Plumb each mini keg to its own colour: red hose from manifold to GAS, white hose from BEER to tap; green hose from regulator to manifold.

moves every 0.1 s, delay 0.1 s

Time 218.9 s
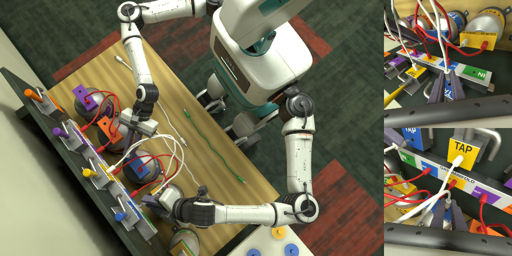C577 R443774288466564431410500544015e447732408 L464752246432572511552559438016e583723243

R500514501 L492500495
R500509500 L493500495
R500510500501500500500 L493499494
R500514501 L492499492499499501500
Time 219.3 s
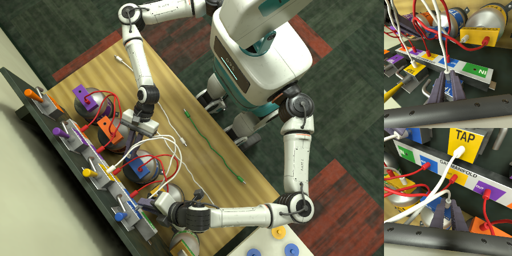C577 R443779288466564431410500544015e447735408 L461752244432572512552559439016e579723244

R500522502502500499500 L490499488499498501500
R500529503504500499500 L487498484
R500532504505501498500 L487498483499497502500
R500534505507501497500 L487498482498496504500
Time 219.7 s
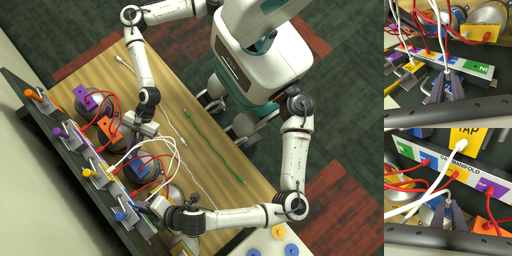C577 R443782288465562430410499544016e448737408 L458752242433573513552559439016e575723244

R500536505509500496500 L487498483497495505500
R500536504511500494500e501498493 L487498483496494506500
R500536504512501493500 L487498483496493506500
R500534504511501494500 L488498484496493506500
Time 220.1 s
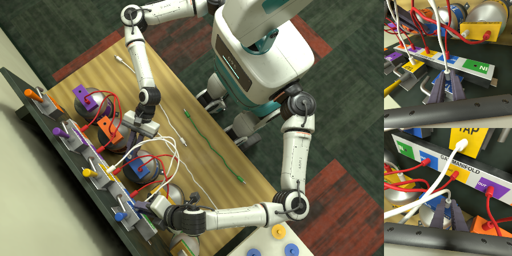C577 R443782288466564431410499544016e448736407 L458752242431572510552559438016e576724244

R500525503507501496500 L491499488498496504500
R500513501503500497500 L495500494500499501500
R500504500500500498500 L498500498501501499500
R500497500498500500500 L501500501501502498500
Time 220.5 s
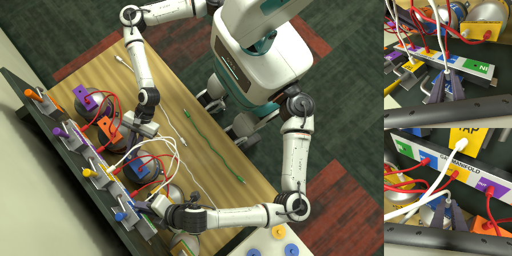C577 R443782288466564431410500544015e447736408 L458752242431572511552559438015e577724244

R500496499498500500500 L501500502
R500495499
hold
hold
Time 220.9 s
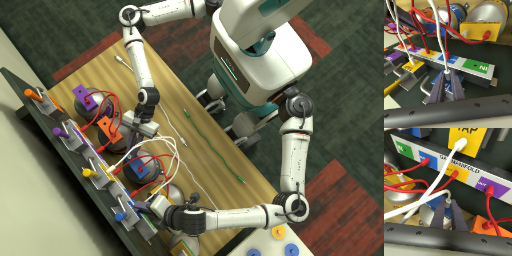C577 R443782288466564431410500544015e447737408 L458752242432572511552559438016e577723244

R500495499498500501517 L501500502501501499517
hold
hold
hold
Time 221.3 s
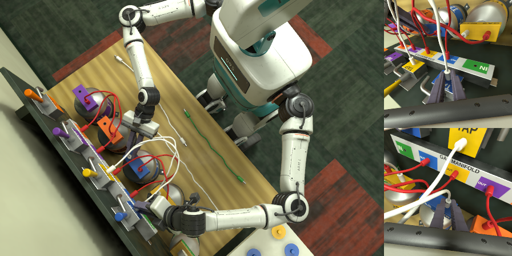C577 R442782288466563430410500544021e447736408 L459752243432572512552559438033e576723244

L501500500500500500500
hold
R501501504 L502499499
R504496508 L507494499
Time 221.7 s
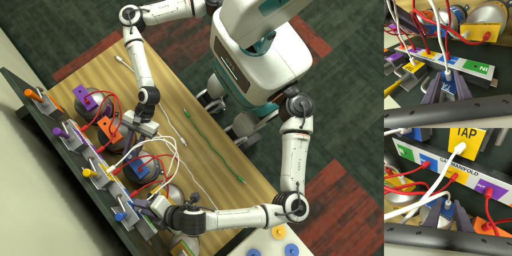C577 R443781289466562430410500544032e447736409 L459752243432573512552559438033e577723244

R508487516501500500500 L515484497500499500500
R512479525502499500500e496482518 L523475495500498499500
R516472532504498501500 L530468494499497498500
R518470537506497501500 L534465494499496498500
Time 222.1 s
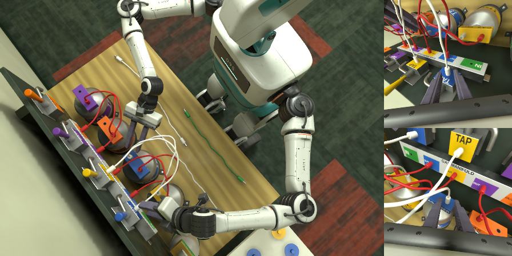C577 R447773297466564430410499543032e446733414 L467744241433573511554558439033e581721244

R518472541508495501500 L537466497499494497500
R517476544510494502500 L539470504499492496500
R513483547513492502500 L539479515499489495500
R509492549515491503500 L538492527498487493500
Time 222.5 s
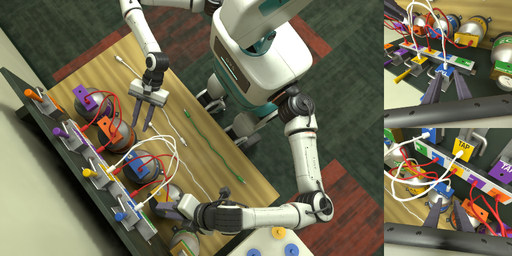C577 R454762315469571436407492535032e445722425 L483730241435576502563555445033e591716244

R505501548516490503500 L534503536498486492500
R502507546517490503500e506488525 L530510540498485493500e508492502
R500509544517490503500 L527514541499486493500e501490502
R499511543517490503500 L526515542499486493500e491487502
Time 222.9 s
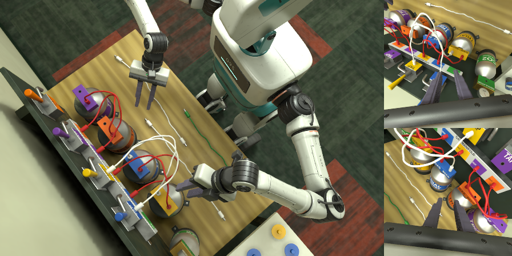C577 R456763338474584452403479515032e448715441 L499732259446582484580545461033e597712245

R498512543516491503500 L524517544499486493500
R497513543516491503500 L523519544499487493500
R496514542516490503500 L521522543499486492500
R493515540516490503500 L517527541498485492500
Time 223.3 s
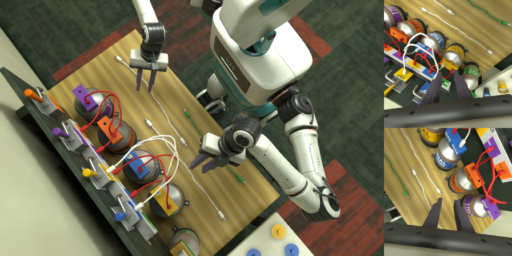C577 R455768357476592469404473495032e451715449 L510740278459587472591536478033e587705246

R490517539516491503500 L512532538498484492500e452472514
R487520538516491503500 L507537535499484492500e451469521
R484521537516491504500 L501540531499484492500e449472526
R482524536516491504500 L494543525499485493500e446485527
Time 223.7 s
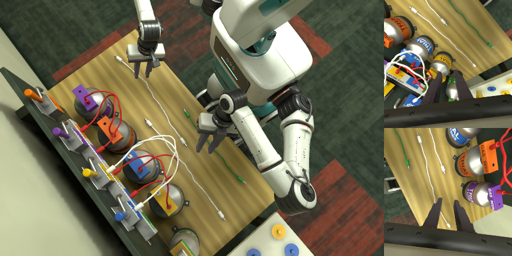C577 R449776374474596488408471475032e453718455 L513756294478589460597524500033e565693255

R479526534516490503500 L489545520499486493500e446501525
R475528533516490503500 L486547517499486494500
R473529532516491504500 L485546515499487495500
R472530532515491504500 L484546514499488495500
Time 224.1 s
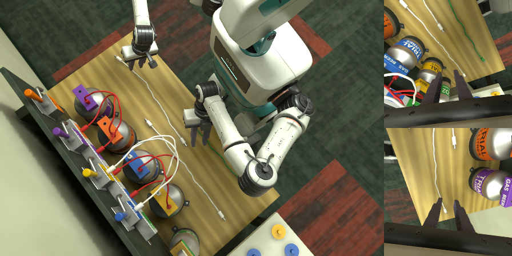C577 R438789389469595508414476455032e454722459 L507776301496589455597515521033e541697266

R472530531515490504500e501506502 L484546514499487495500
R471530531515490504500 L483546515499487495500
R471530531515491504500 L483546515499488495500
R471531531516491504500 L484546514499488495500
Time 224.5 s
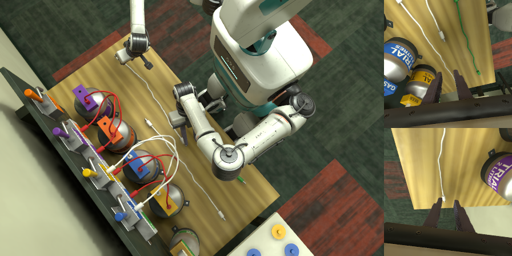C577 R426802403462589524423484438032e455725460 L500797308513588454591507540033e525710278

R471532530515490504500 L484545514499488495500
R472534530515490503500 L485546514499489495500
R475535527513492503500 L487546512499491496500
R480536521510493503500 L489544509499493497500
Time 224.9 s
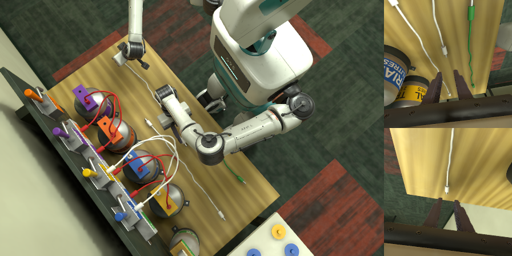C577 R413818416453580538434496425032e454731458 L494817314529584455583501555033e516727291

R487532513507495502500 L493536506500495499500e496532515
R494524505e495506489 L497524503
R499514501e497502493 L499513500
L499505499
